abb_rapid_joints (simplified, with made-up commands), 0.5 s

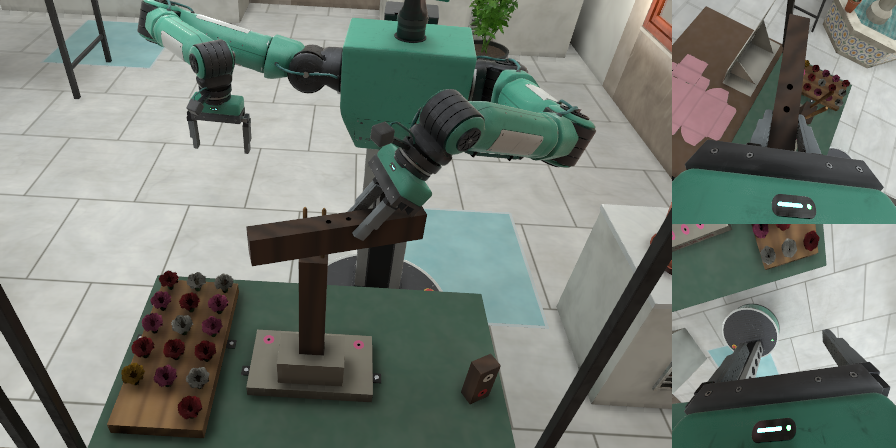R joints 12 102 7 131 -69 96 -139, 363 -413 1161, 0 0 -100, 0 -100 0, 110. L joints 102 9 -73 55 -79 77 -19, 755 -66 1302, 23 -57 -79, -93 -38 0, 34. Torso joints 677. Base. Camera 1400 -43 1845, -76 -7 -65, -12 99 4
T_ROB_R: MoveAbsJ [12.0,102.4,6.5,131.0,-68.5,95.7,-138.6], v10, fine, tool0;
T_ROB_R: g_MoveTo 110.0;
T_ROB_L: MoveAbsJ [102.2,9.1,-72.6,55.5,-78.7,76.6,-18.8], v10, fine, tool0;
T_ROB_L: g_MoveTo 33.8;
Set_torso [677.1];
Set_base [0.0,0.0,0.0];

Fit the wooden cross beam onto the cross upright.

T_ROB_R: MoveAbsJ [11.7,102.6,6.7,131.0,-68.4,95.5,-138.5], v10, fine, tool0;
T_ROB_L: MoveAbsJ [103.9,4.3,-68.3,52.0,-72.3,84.0,-31.2], v200, fine, tool0;
T_ROB_L: g_MoveTo 0.0;
